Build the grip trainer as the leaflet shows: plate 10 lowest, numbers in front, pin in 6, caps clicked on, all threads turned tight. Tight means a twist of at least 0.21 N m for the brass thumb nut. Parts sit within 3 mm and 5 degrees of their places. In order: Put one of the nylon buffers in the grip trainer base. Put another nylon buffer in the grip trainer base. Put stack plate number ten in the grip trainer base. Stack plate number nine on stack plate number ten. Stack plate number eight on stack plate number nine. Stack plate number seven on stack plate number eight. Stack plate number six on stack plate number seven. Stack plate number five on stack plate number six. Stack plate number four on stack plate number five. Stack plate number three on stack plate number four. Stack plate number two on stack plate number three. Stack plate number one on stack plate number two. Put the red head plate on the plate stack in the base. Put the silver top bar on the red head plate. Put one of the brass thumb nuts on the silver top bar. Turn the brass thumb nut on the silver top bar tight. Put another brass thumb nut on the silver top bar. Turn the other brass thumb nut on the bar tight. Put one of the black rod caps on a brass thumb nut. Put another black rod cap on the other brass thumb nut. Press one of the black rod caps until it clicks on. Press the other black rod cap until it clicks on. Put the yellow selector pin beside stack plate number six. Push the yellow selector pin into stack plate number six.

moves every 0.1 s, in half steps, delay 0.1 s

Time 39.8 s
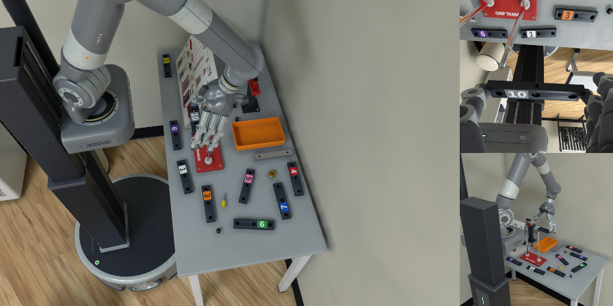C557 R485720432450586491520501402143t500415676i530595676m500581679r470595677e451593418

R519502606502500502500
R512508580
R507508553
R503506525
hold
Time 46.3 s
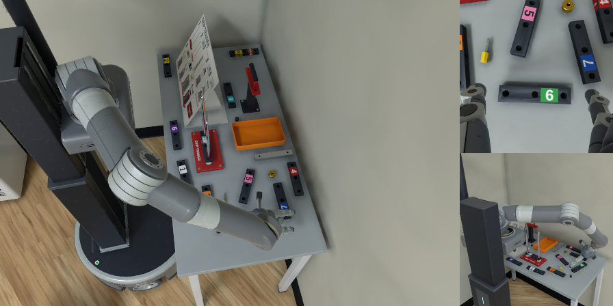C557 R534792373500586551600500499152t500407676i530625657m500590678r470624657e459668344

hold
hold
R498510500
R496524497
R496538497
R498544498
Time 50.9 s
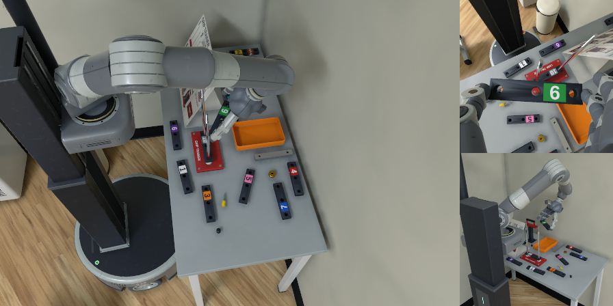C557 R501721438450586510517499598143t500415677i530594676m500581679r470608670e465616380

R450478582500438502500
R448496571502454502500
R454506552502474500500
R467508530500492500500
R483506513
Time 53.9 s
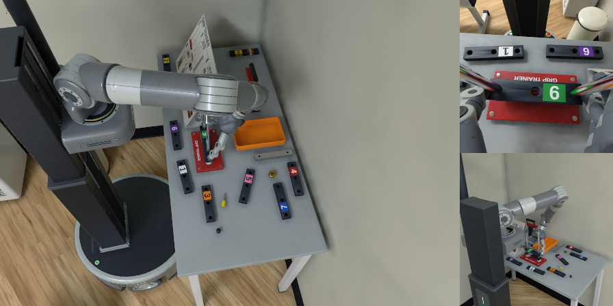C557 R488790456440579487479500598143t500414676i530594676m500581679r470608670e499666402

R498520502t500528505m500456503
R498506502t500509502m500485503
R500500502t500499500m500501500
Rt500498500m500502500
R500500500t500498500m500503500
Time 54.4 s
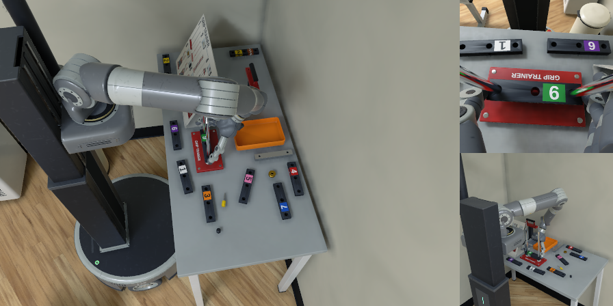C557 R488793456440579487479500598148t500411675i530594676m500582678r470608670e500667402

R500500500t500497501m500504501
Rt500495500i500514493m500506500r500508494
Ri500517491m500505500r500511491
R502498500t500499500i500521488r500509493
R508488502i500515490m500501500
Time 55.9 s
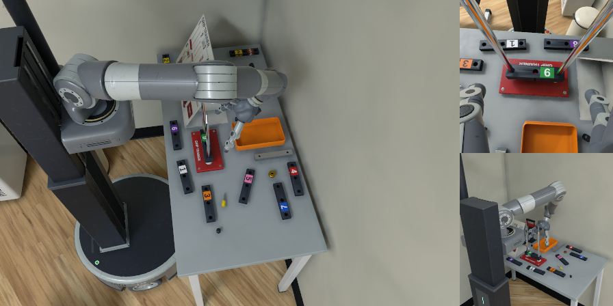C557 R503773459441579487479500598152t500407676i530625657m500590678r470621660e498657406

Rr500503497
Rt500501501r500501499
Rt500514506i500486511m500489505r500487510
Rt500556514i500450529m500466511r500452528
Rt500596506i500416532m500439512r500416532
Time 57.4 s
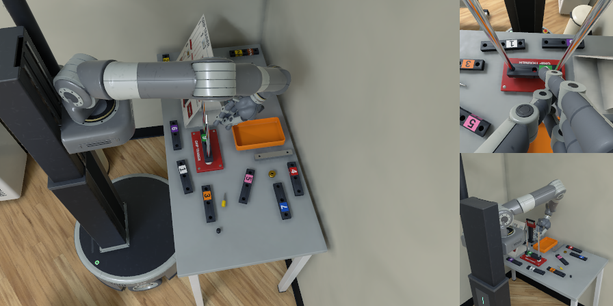C557 R508765460442581491485500599000t500522675i530512689m500538692r470512689e497651405

R553404530500526490500t500523479e480452488
R543412548501536488500t500523478m500478498
R527430577498546481500t500524477m500479499
R509446602497554477500t500519481m500480499
R498456618495560476500e471426541
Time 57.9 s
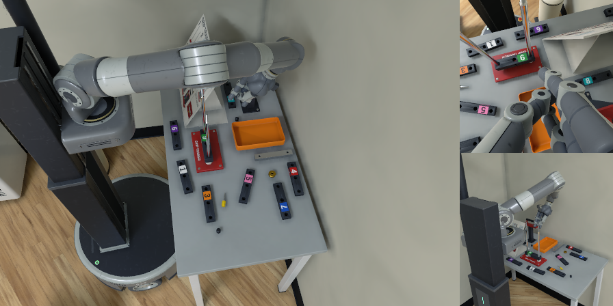C557 R518743478456589510523501597000t500522672i530512689m500539692r470512689e491637404

R495462624491564476500t500518482m500480499e458400583
R495466624488564477500t500519481m500490500e452406602
R495466620488562479500t500519483m500482499
R497468614486558481500t500520483m500491500
R495470609485556483500t500519484m500483499
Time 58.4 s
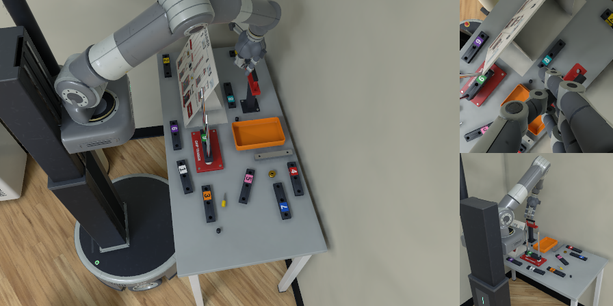C557 R518734511484597516573501568000t500519673i530512689m500537692r470512689e480617430

R493472609482554486500t500520484m500491500
R496476607482552488500t500519485m500483498
R494490599482548490500t500520484m500491499
R488526575485538493500t500519485m500483497
R481562551491526494500t500521485m500489498e503538564
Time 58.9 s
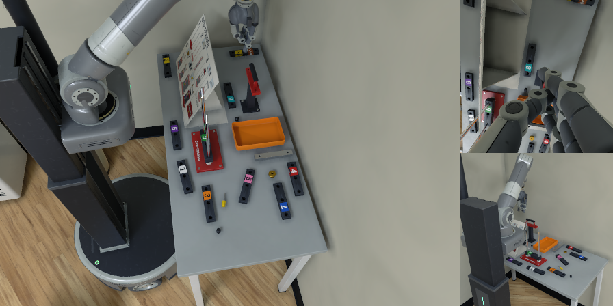C557 R516731538498600503596501528000t500519673i530512689m500536692r470512689e473618459

R477598522495514497500t500519485m500483497e514544542
R471620502e520546531
R468630495m500480498e521550527
R468628495500500498500t500519483e518554530
R470624496500502498500t500514487e516556532
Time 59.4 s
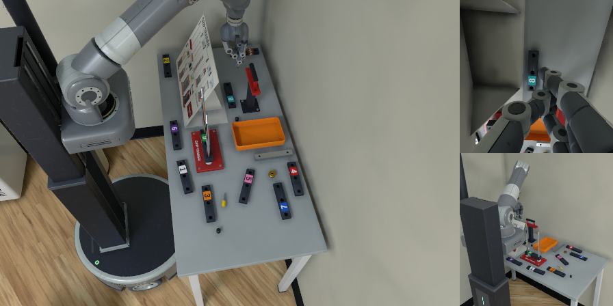C557 R508763540499600500598501521000t500524670i530512689m500537691r470512689e477632470

R472612496t500516485m500480499e514554532
R478584497
R486552497t500514487m500481499
R494524499t500515486m500481499
hold
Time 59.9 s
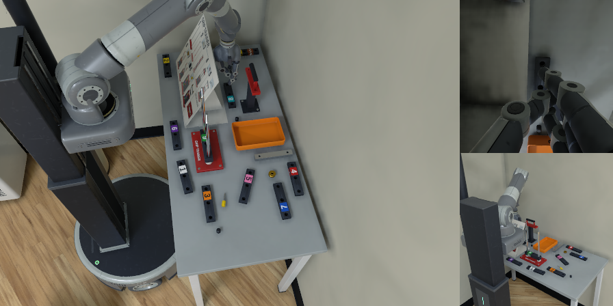C557 R504783540500600500598500520000t500523670i530512689m500538692r470512689e479643476

Rt500515487
Rt500516487m500483499
Rt500515488m500484499
Rt500516487
R500506498t500515488m500484498
R500518498500502500500t500516488
R502534498t500515489m500483497
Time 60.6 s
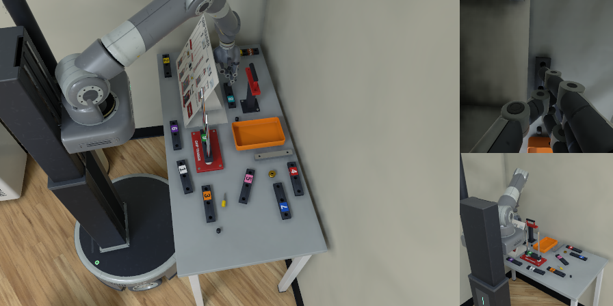C557 R504785540500600501598500520000t500523670i530512689m500538691r470512689e480644476

R502548500t500515488m500482498
R502548500t500513489m500480498
R500540500500502500500t500514488m500479498
R500530498t500515487m500481499
R500524498t500518484m500479498
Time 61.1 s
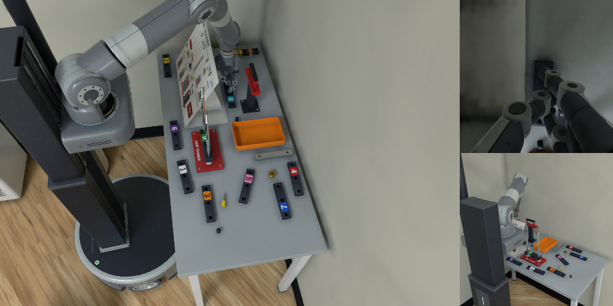C557 R504796540499600500598501519000t500525670i530512689m500538691r470512689e481652479

R500516500t500513488m500479499
R500512500t500514487m500480499
Rt500515486m500481500
Rt500518483m500481499
Rt500514488i500502501m500482499
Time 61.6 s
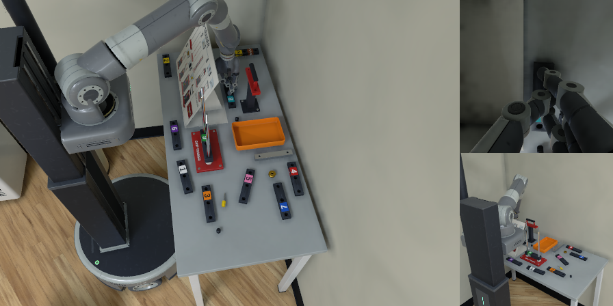C557 R504798540500600501598500519000t500523670i530509688m500542692r470510688e481654480

Rt500517486m500479498r500502501
Rt500518486i500503501m500479497
R497508504t500516488i500504501m500479497r500503501
R496508509t500518487
R493508523t500514488i500505501r500504501
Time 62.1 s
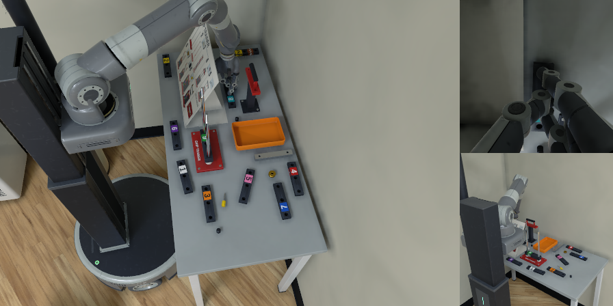C557 R504798540500600500598500518000t500525669i530509689m500539691r470510689e481654480

R489508543500498500500t500514488i500505501m500479497r500504501
R490508557t500516485i500506501m500481499r500505501
R493508564t500515487m500477498r500505501
R505508562502498502500t500512489m500480499r500506501
R520508559t500513488i500505501m500478498r500505501e496554520
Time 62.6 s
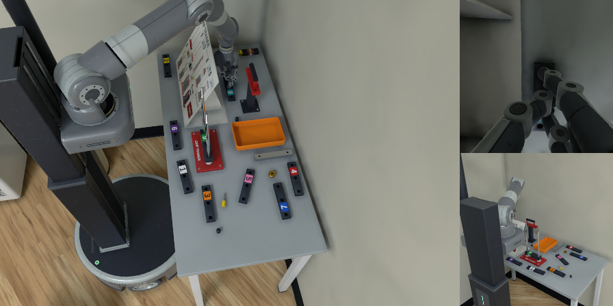C557 R504798554500600500598500519000t500527668i530511689m500540691r470511689e477661487

R529508555t500512489e496558518
R531508549500498500500t500513489i500506501r500506501e490556520
R522508539t500516486e490548518
R514508523t500512489i500507502m500481499
R508500512t500514487i500507502m500478498r500508501
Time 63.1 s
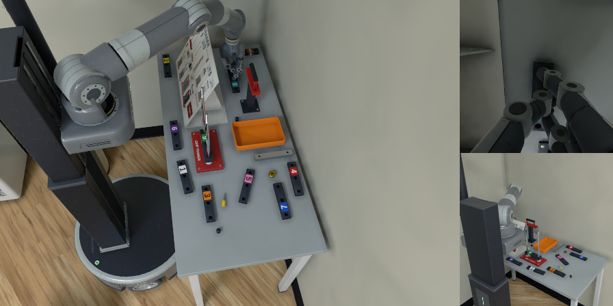C557 R510798565500600500598500520000t500526668i530510688m500540691r470509688e475673492

R505492505t500514488i500507502m500479498r500509501
R504478503t500512490i500506501m500479498r500508501
R502462500t500513489
R500458500i500500499m500479498r500500501
R498468500t500516485i500496499r500495500
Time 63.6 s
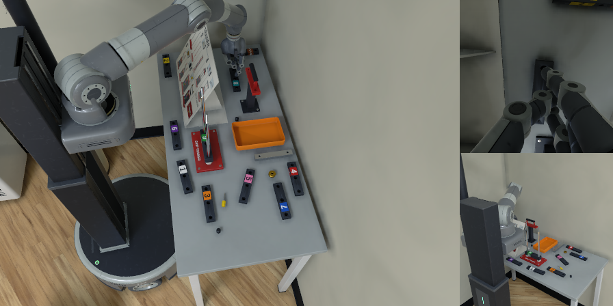C557 R510791565500600500598500520000t500526669i530516690m500539691r470518690e475667491

R498484500t500512489
R500494500t500514487i500497500m500479499r500495499
Ri500498500m500479498
Rt500514488m500479498
Rm500480498
R500496498500496500500t500513490m500480498
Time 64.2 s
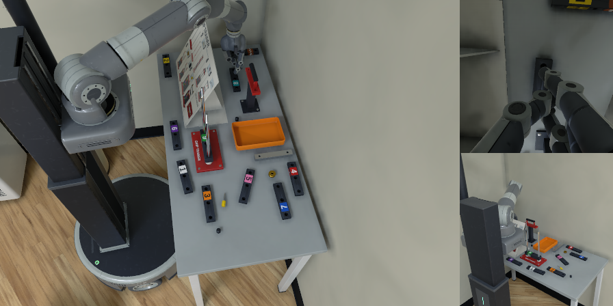C557 R510789565500600500598500520000t500526668i530512689m500539691r470512689e475665490

R500492498500488500500t500514489m500479497
R503490495500468500500t500517487
R504494491500444500500t500512490m500478497
R507498487500426500500t500513488m500480499
R507502487500414500500m500475497
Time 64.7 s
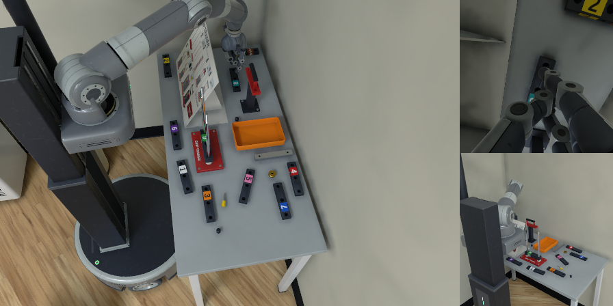C557 R511788564500600500586500550000t500527668i530512689m500540690r470512689e477664488

R505506487500408500500t500513488m500480499
R507508485500408500500t500511490m500477498e521512478
R507506485502410500500t500513488m500480499
R507506485500414500500t500511490m500477498
R504504489500428500500t500513489m500480498
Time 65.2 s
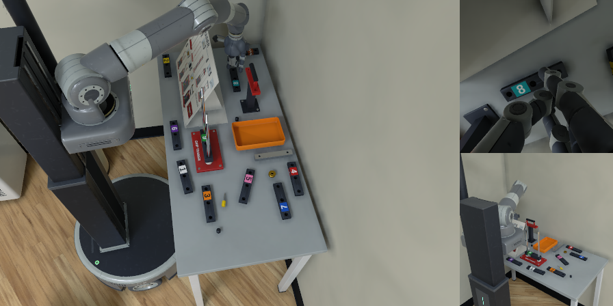C557 R513789560500600501517499598000t500527668i530512689m500540691r470512689e482666483

R501502494500450500500t500511491m500478497
R503500496500472500500m500478497
R502500498500490500500t500512490m500481498
Rt500516486m500476497
Rt500511490m500481499
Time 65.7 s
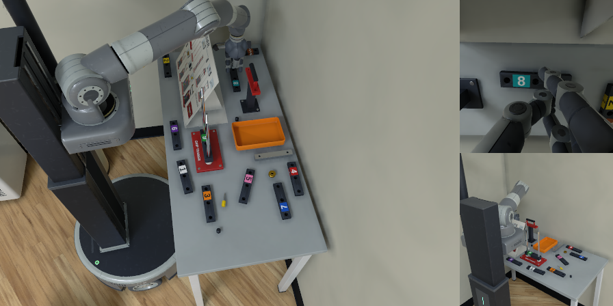C557 R513790559500600501484499599000t500527668i530512689m500539690r470512689e483666481

Rt500513487m500485500
Rt500504495i500508501m500490501r500508501
Rt500481509i500540502m500509501r500540502
Rt500437520i500581489m500534494r500581489
Rt500397513i500590477m500551487r500590477
Rt500400501i500572470m500543487r500573470
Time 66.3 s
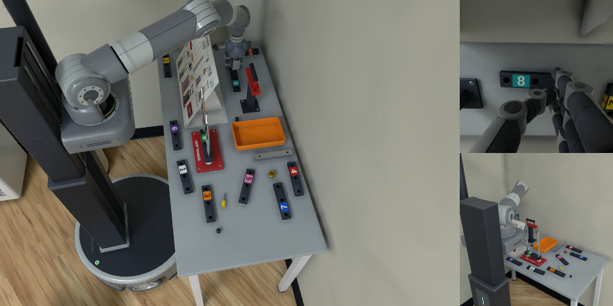C557 R513790559500600500485499599038t500496682i530564689m500557690r470564689e483666481

Rt500431490i500540477m500530489
Rt500465488
Rt500482492i500509493m500507496r500506495
Rm500504498r500505495
R500508498t500494498i500505496m500503498r500505496
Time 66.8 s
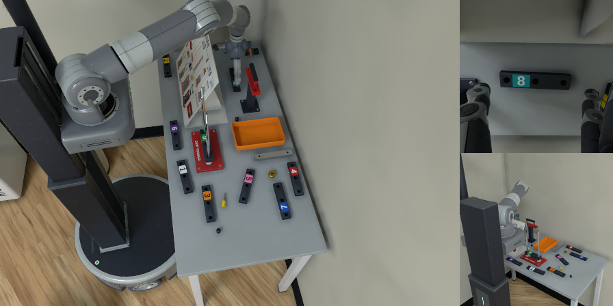C557 R513790559500600500485499599152t500409677i530619663m500589681r470619662e483666481

R500520498i500505495m500503497
R498534500t500501500m500503497r500503497
R498546500i500504496m500504497r500505496
R498546500i500503497m500505496
R500538500i500503497
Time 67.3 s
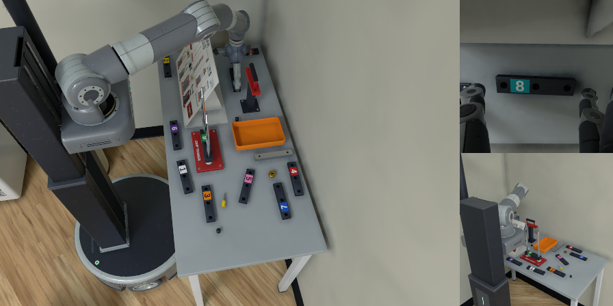C557 R513798558499600500485500599152t500407676i530620661m500586682r470621661e483674483

R500526500
R500516498i500503497m500502498
R500508498t500501500i500503497m500501499
Ri500503497
R500500500i500503497
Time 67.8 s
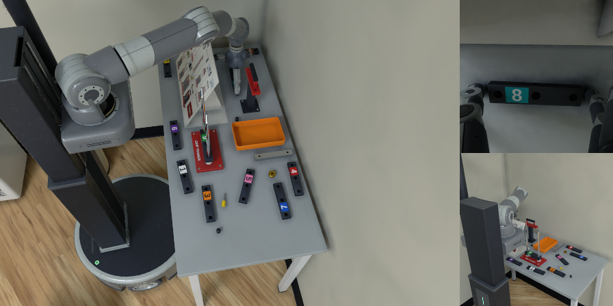C557 R513803558500600500485500599152t500407676i530617664m500590678r470623658e482677484

Rt500506500i500508493m500495500
Rt500512500m500488500
Rt500507501m500498501r500501499
Rt500514504i500503497m500479505r500499501
Rt500526507i500498502m500457506r500496504
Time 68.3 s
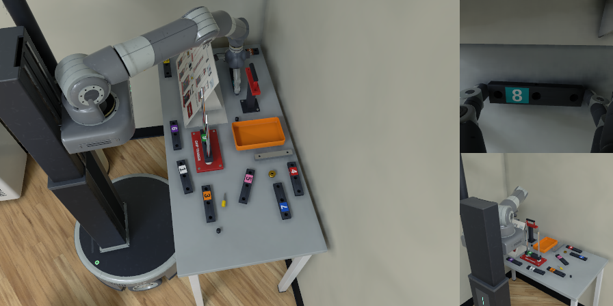C557 R513803558500600500485500599147t500415676i530621660m500585679r470623659e482677484

Rt500535506i500494505m500442503r500492506
Rt500535506i500493506m500445503r500491507
Rt500537505i500492506m500444502r500492506
Ri500493505r500492505
Ri500495503r500492505
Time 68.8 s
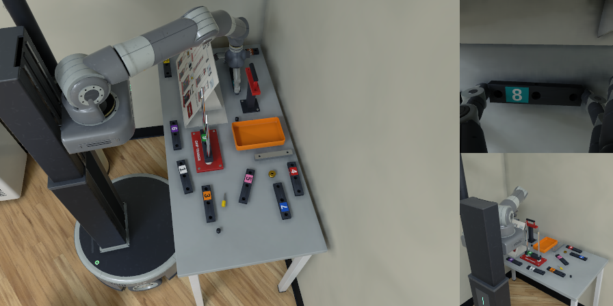C557 R513803558500600500485500599143t500416677i530611668m500582680r470611668e482677484

Ri500496502r500492505
Ri500496502r500492505
R500498500i500494503r500493504
R500490500i500493504
R500474498i500493504r500497501
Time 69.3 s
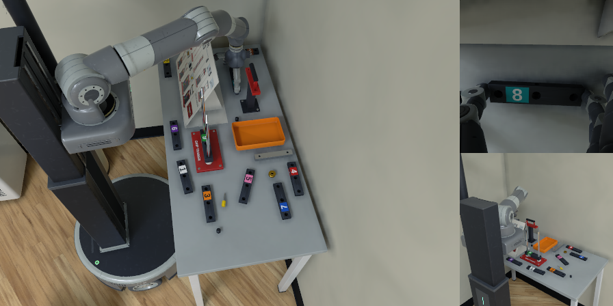C557 R513803558500600500485500599143t500416677i530603672m500582680r470600674e482676484

R503456496500506500500t500536505i500494503r500497501
R506434493500520500500
R509412486500538500500r500496501e509430475
R517392475500560500500i500497501r500497501
R523382468500578500500
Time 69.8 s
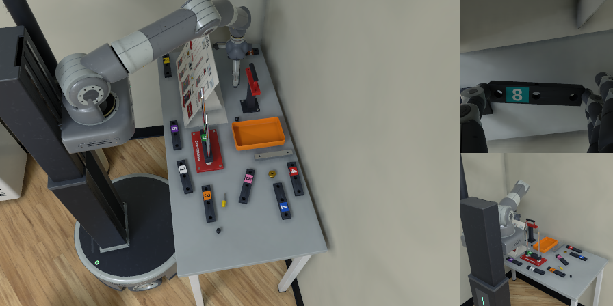C557 R516784555500600501514499599143t500416677i530597676m500582680r470595676e484660478

R523376466498586500500
R524374464498588500500
R523374466500590500500
R522376462500586502500e479422465
R515380456498576502500e478424461
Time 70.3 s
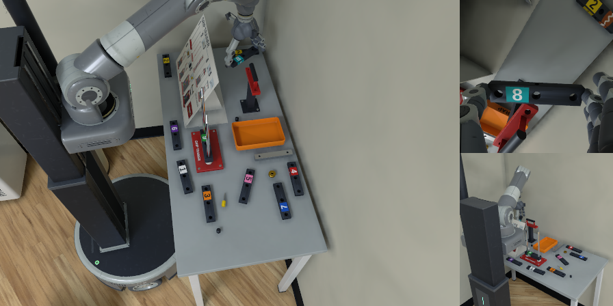C557 R522750545501600501583499556143t500416677i530595676m500582680r470595676e479634469

R504386444498562502500e470420457
R488396430500544502500
R476404417500530500500
R471408412498520500500
R466414409498518502500
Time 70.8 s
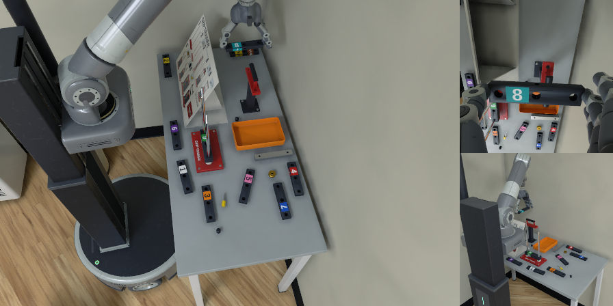C557 R519722525501600500598499518143t500416677i530595676m500582680r470595676e467609453

R462426406497524504500
R459444402498536502500
R454472396498552502500
R449496391500568502500
R448514387500580502500
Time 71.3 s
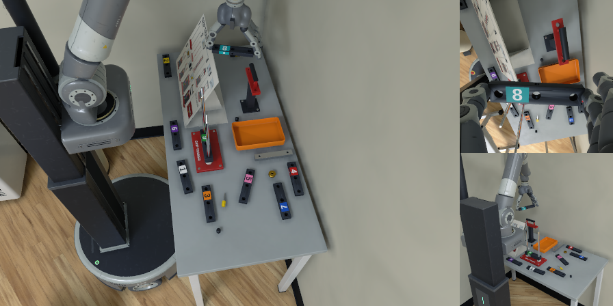C557 R507711497500600500597500474143t500416677i530595676m500582680r470595676e446592437

R447522385497584504500
R447524385497584504500
R448522387498584502500
R449520393498582502500
R453518402498574502500
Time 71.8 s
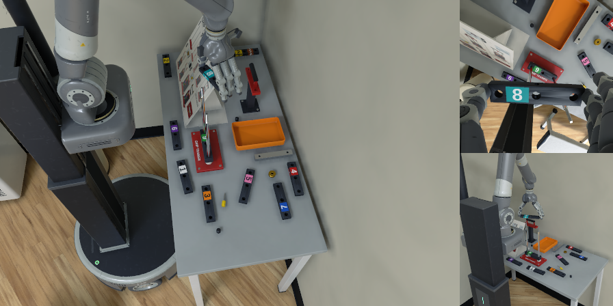C557 R492718466499600500547501412143t500416677i530595676m500582680r470595676e427585430

R466514428500554502500
R479508455500532502500
R490502480498514502500
hold
R500498500498500500500
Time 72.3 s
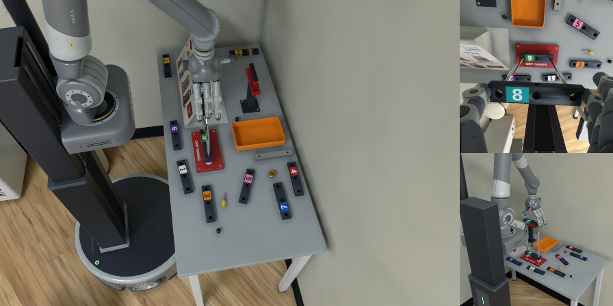C557 R487721455498600500519501402143t500416677i530595676m500582680r470595676e422583428

hold
hold
R500500502
R499504504
R500512502
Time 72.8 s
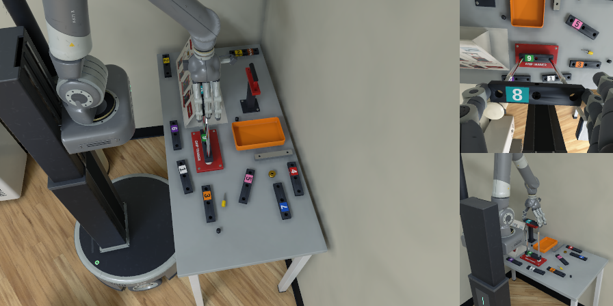C557 R487722455498600500519500402143t500416677i530595676m500582680r470595676e423584428

R500522502
R502532500
R502538500
R500540500
R498538500
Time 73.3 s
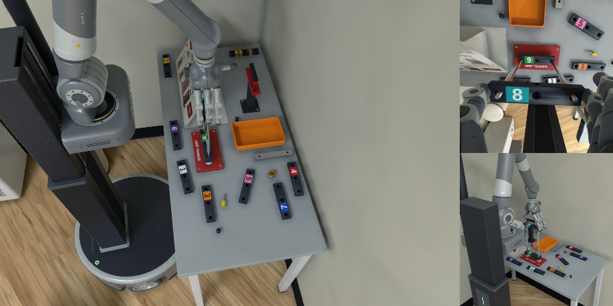C557 R487731455498600500519500402143t500416677i530595676m500582680r470595676e432586430

R500530500498500510500e554516497
R504520501497500524500e570524496
R508516502495500536500
R508514502491500543500
R506512501490500547500
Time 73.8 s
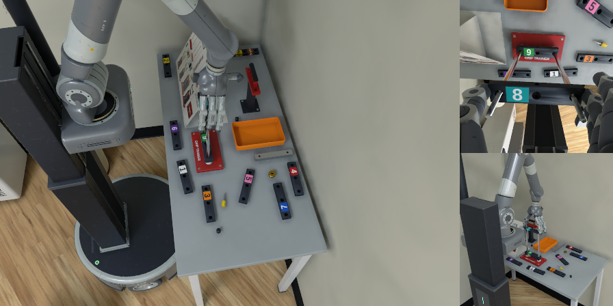C557 R488738455473596495519500402143t500416677i530595676m500582680r470595676e452594430

R506516501492500547500
R506526501491500543500
R506540501493500535500
R504566503495500523500
R502592500498500512500e570578508
